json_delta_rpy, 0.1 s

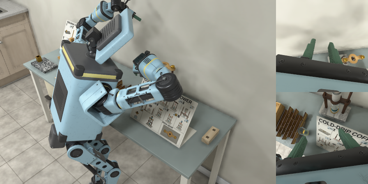R 370 -27 355, 33 52 -79, 84 -54 0, 88. L 531 409 522, 77 7 -63, 9 -100 0, 36. Base. Camera -181 -1178 1207, 32 72 -61, 91 -42 -3

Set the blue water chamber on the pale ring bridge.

{"right": {"position": {"x": -8.4, "y": 13.5, "z": -14.2}, "rotation": {"roll": -0.2, "pitch": -0.3, "yaw": 3.8}}}
